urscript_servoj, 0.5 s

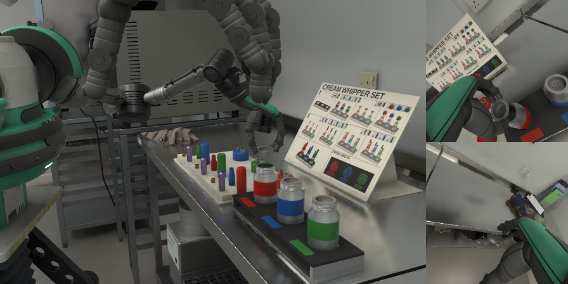R joints 121 95 -73 121 -90 101 -146, 340 -404 397, -1 0 -100, 98 -19 -1, 96, tips 15 -12 123, 21 106 124, 4 106 125, -13 107 122, -28 104 102. L joints 54 51 -45 113 40 -93 59, 519 234 172, 0 0 -100, -96 -29 0, 37, tips 15 -20 124, 24 -72 125, 7 -73 125, -10 -41 61, -21 -40 55. Torso joints 343. Base. Camera 351 -692 426, 5 97 -25, 100 -6 -3
servoj([2.1080, 1.6624, -1.2695, 2.1108, -1.5792, 1.7619, -2.5502]) # right
rq_move(0) # right
set_thumb([0.015, -0.012, 0.123]) # right
set_index([0.021, 0.106, 0.124]) # right
set_middle([0.004, 0.106, 0.125]) # right
set_ring([-0.013, 0.107, 0.122]) # right
set_little([-0.028, 0.104, 0.102]) # right
servoj([0.9385, 0.8936, -0.7778, 1.9745, 0.6901, -1.6247, 1.0323]) # left
rq_move(156) # left
set_thumb([0.015, -0.020, 0.124]) # left
set_index([0.024, -0.072, 0.125]) # left
set_middle([0.007, -0.073, 0.125]) # left
set_ring([-0.010, -0.041, 0.061]) # left
set_little([-0.021, -0.040, 0.055]) # left
set_torso([0.343])
set_base([0.000, 0.000, 0.0000])

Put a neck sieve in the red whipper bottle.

servoj([0.9083, 0.8911, -0.7915, 1.9705, 0.6631, -1.5932, 1.0467]) # left
rq_move(196) # left
set_thumb([0.015, -0.024, 0.124]) # left
set_index([0.024, -0.070, 0.125]) # left
set_middle([0.007, -0.070, 0.124]) # left
set_little([-0.021, -0.040, 0.056]) # left
set_base([0.000, 0.000, -0.0001])
